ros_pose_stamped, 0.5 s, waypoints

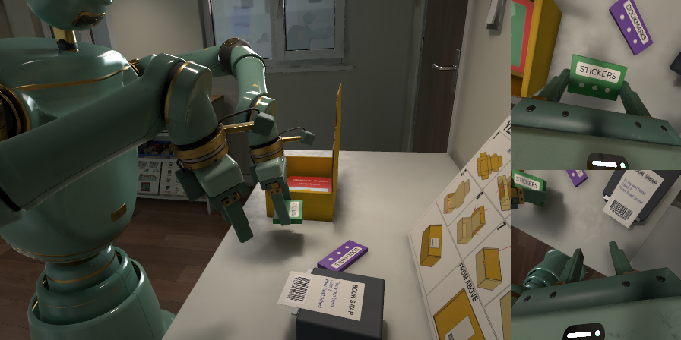R 556 -233 179, 18 25 -95, 64 -76 -8, 46. L 584 -5 85, 24 3 -97, 14 -99 1, 84. Base. Camera 716 -659 440, -26 89 -37, 96 26 -6
right_pose: {position: {x: 0.5558, y: -0.2329, z: 0.1794}, orientation: {x: -0.930, y: -0.331, z: -0.128, w: 0.090}}
right_gripper: {position: 0.0456}
left_pose: {position: {x: 0.5838, y: -0.0050, z: 0.0850}, orientation: {x: -0.990, y: -0.070, z: -0.124, w: 0.005}}
left_gripper: {position: 0.0839}
base: {forward: 0.0000, left: 0.0000, turn_left: 0.000}

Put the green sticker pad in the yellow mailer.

right_pose: {position: {x: 0.5557, y: -0.2330, z: 0.1793}, orientation: {x: -0.930, y: -0.331, z: -0.128, w: 0.090}}
left_pose: {position: {x: 0.5706, y: 0.0760, z: 0.1217}, orientation: {x: -0.991, y: -0.047, z: -0.123, w: 0.005}}
left_gripper: {position: 0.0743}
base: {forward: 0.0000, left: -0.0002, turn_left: 0.000}
